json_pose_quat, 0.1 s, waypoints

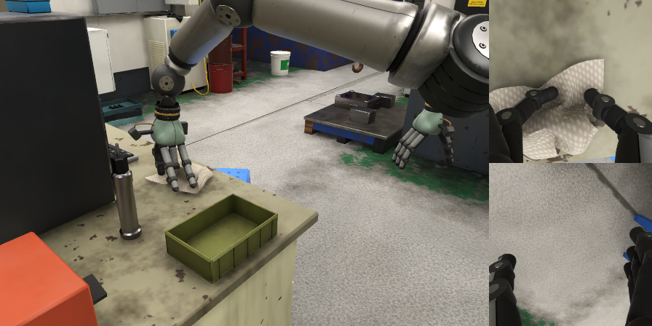R 485 11 707, 0 0 -100, 0 100 0, 126, tips 0 -75 145, 23 74 147, 0 74 147, -23 74 147. L 425 722 718, -6 11 -99, 84 54 0, 29, tips 0 25 144, 23 -101 131, 0 -22 146, -23 -101 131. Camera -414 580 1145, 90 -6 -43, -7 -100 0
{"right": {"position": [0.485, 0.011, 0.707], "rotation": [0.001, -0.001, -1.000, 0.001], "gripper": 0.126, "thumb": [0.000, -0.075, 0.145], "index": [0.023, 0.074, 0.147], "middle": [0.000, 0.074, 0.147], "ring": [-0.023, 0.074, 0.147]}, "left": {"position": [0.425, 0.722, 0.718], "rotation": [0.054, -0.481, -0.875, -0.032], "gripper": 0.029, "thumb": [0.000, 0.025, 0.144], "index": [0.023, -0.101, 0.131], "middle": [0.000, -0.022, 0.146], "ring": [-0.023, -0.101, 0.131]}}

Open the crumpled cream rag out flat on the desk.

{"right": {"position": [0.485, 0.011, 0.706], "rotation": [0.001, 0.000, -1.000, 0.000]}, "left": {"position": [0.434, 0.701, 0.718], "rotation": [0.051, -0.475, -0.878, -0.030], "gripper": 0.035, "thumb": [0.000, 0.027, 0.145], "index": [0.023, -0.103, 0.129], "middle": [0.000, -0.025, 0.147], "ring": [-0.023, -0.103, 0.129]}}
